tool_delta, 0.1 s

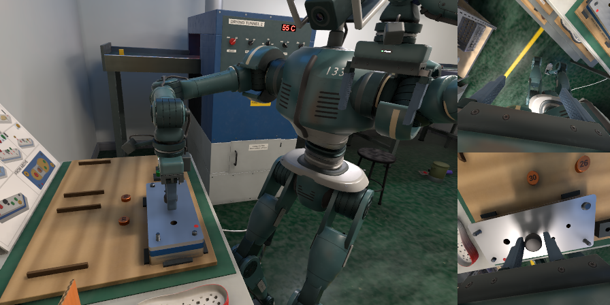R -115 359 529, 0 100 0, -29 0 96, 39. L 289 111 501, 0 100 0, -70 0 71, 110. Base. Camera 444, 3 40 92, 100 -6 0

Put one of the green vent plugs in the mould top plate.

R500500484 L500500500 B500500500
